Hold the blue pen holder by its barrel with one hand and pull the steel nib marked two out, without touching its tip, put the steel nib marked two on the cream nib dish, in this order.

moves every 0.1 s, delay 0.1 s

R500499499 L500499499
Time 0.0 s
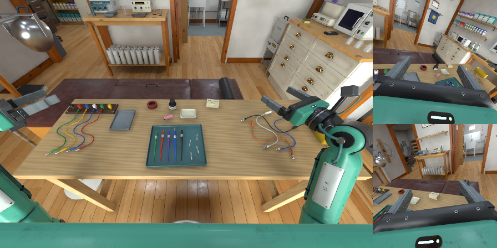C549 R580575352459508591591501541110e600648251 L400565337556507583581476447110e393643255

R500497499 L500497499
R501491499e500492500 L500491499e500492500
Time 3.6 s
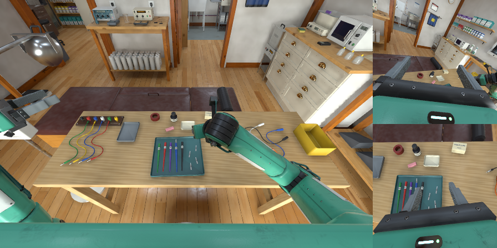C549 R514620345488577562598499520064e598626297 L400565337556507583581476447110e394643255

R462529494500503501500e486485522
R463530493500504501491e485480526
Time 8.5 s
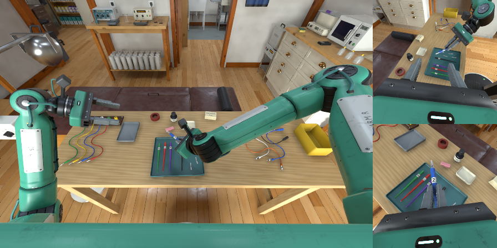C549 R494629341455568558560475576009e601551326 L443591343583550524516520403061e385633269

R508481494503486497500e523489488 L532520502507521510484e498487521
R505489497501492499500e514494493 L537522503506521507500e508493523
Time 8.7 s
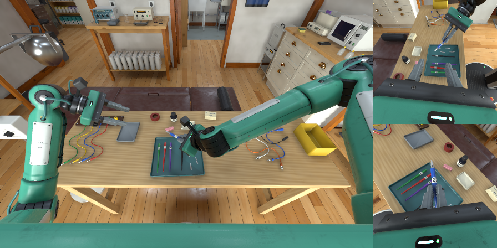C549 R496624340450568553547470583009e606546324 L449596343581557514498525403049e383630273

R502496499500497500500e505499497 L540525504505520505495e516498524
L543527503503519502500e513496522
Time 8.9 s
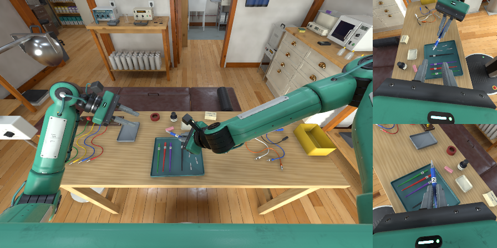C549 R497622339447568550541469586009e610545322 L459603344578562501477530407028e386628280

L542527502501516500500e514498519
R500499498 L536523500500510500500e518504513
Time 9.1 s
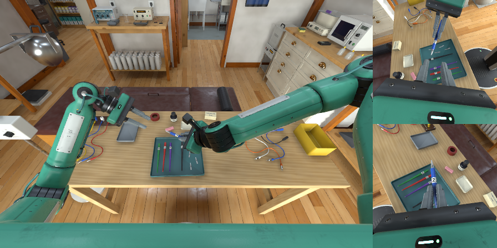C549 R497622339447568550541469586009e610545321 L468609345577563491464531412028e389627284

L530519499e519508506
L522514499
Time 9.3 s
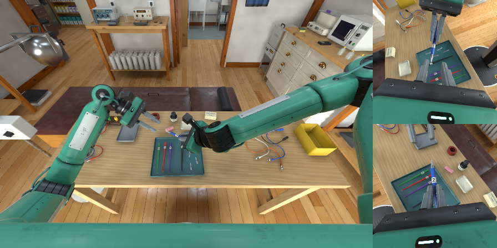C549 R497621339447568550541469586009e610545321 L476614345576563486459531414028e393629285

L514510498
L506504499
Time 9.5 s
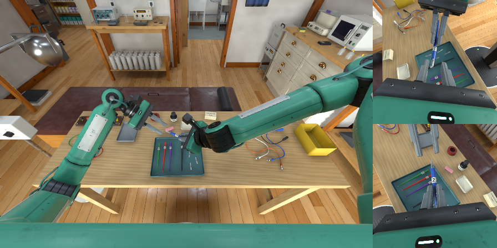C549 R497621339447568550541469586009e609545321 L479616345576563486459531414028e394630285

hold
L500499499
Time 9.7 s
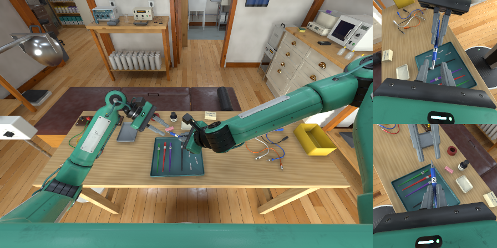C549 R497621339447568550541469586009e610545321 L481618345576563486459531414028e395630285

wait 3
L500499498
L500498498
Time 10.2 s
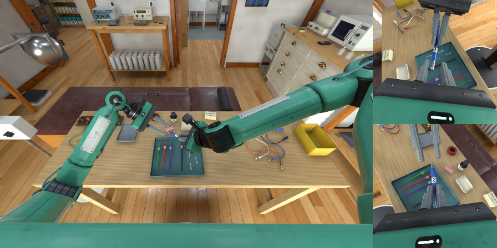C549 R497621339447568550541469586009e610545321 L481618345576563487459531414028e395630285

hold
hold
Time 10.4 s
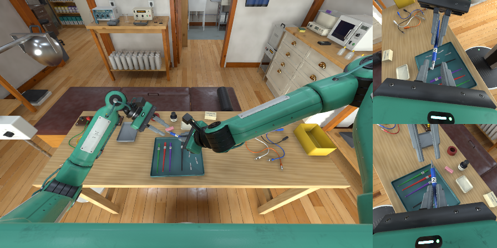C549 R497621339447568550541469586009e610545321 L481617345576563487459531414028e395630285

hold
L504502499500501500488
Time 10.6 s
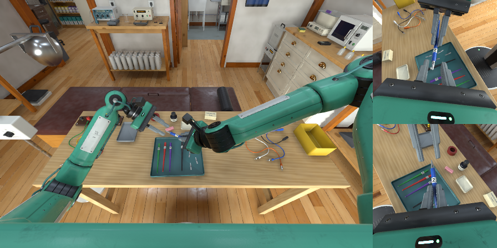C549 R497621339447568550541469586009e610545321 L481617345576563487459531414028e395630285

L507505499
L508506499500501499500
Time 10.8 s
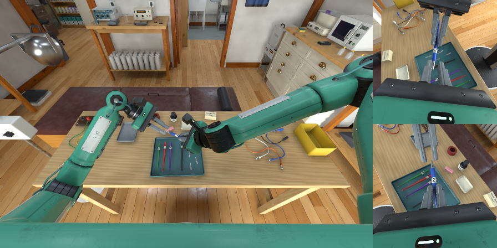C549 R497621339447568550541469586009e610545321 L482618345576563486459531414016e395630285

L507504499
L505503499
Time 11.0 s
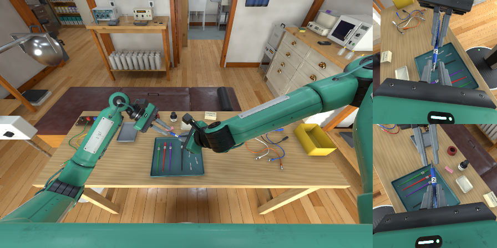C549 R497621339447568550541469586009e610545321 L483620345577563485458531414016e396631285

L503502499
hold
